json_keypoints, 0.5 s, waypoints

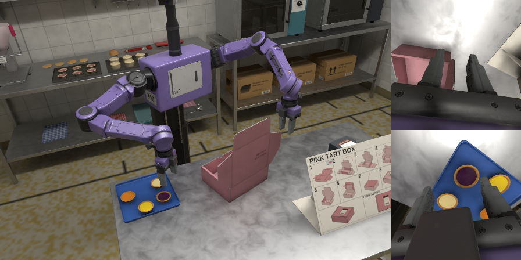R 435 -327 966, 1 1 -100, 48 -88 0, 78. L 623 187 1079, 0 0 -100, 100 0 0, 38. Base. Camera 1356 -783 1838, -70 47 -54, 59 81 -7
{"right": {"points": [433.7, -327.8, 1085.8, 411.6, -283.6, 965.9, 458.4, -370.2, 965.7]}, "left": {"points": [622.8, 187.5, 1199.3, 651.9, 187.2, 1079.3, 593.8, 186.9, 1079.2]}, "base": [0.0, 0.0, 0.000]}

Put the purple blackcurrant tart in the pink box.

{"right": {"points": [420.7, -354.6, 1045.8, 397.2, -311.2, 925.8, 445.6, -397.0, 925.7]}, "left": {"points": [623.8, 188.0, 1198.6, 653.0, 187.8, 1078.6, 594.9, 187.5, 1078.5]}, "base": [0.0, 0.0, 0.001]}
